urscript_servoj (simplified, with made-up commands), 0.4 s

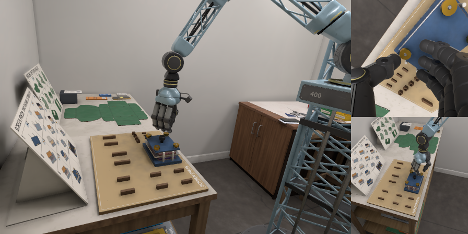R joints 61 51 18 103 -28 30 -50, 505 -486 126, 0 0 -100, 90 43 0, 30, tips 0 -27 175, 30 25 178, 0 26 178, -30 25 178. Torso joints 715. Camera 1022 240 472, -58 -75 -32, -81 58 9
servoj([1.0621, 0.8816, 0.3091, 1.8030, -0.4856, 0.5294, -0.8755])
rq_move(205)
set_thumb([0.000, -0.027, 0.175])
set_index([0.030, 0.025, 0.178])
set_middle([0.000, 0.026, 0.178])
set_ring([-0.030, 0.025, 0.178])
set_torso([0.715])

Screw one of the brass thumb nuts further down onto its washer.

servoj([1.2109, 0.9245, 0.4897, 1.8055, -0.7305, 0.5976, -1.5315])
rq_move(204)
